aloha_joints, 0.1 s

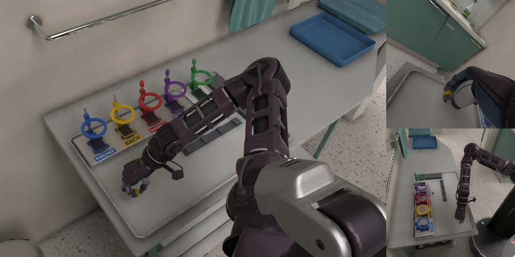R joints 44 99 -79 124 70 -21 6, 340 -332 838, 0 0 -100, 89 46 0, 5, tips 13 31 104, 20 48 105, 5 48 105, -8 34 48, -18 34 43. Torso joints 634. Base. Camera 185 149 1684, 3 -65 -76, -99 -12 7
[0.765, 1.726, -1.382, 2.162, 1.228, -0.366, 0.105, 0.06, 0.013, 0.031, 0.104, 0.020, 0.048, 0.105, 0.005, 0.048, 0.105, -0.008, 0.034, 0.048, -0.018, 0.034, 0.043, 0.634, 0.000, 0.000, 0.000]

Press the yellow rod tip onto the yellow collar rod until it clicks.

[0.800, 1.754, -1.332, 2.065, 1.268, -0.415, 0.236, 0.00, 0.015, 0.047, 0.097, 0.018, 0.038, 0.101, 0.005, 0.039, 0.101, -0.008, 0.034, 0.049, -0.018, 0.034, 0.043, 0.634, 0.000, 0.000, 0.000]
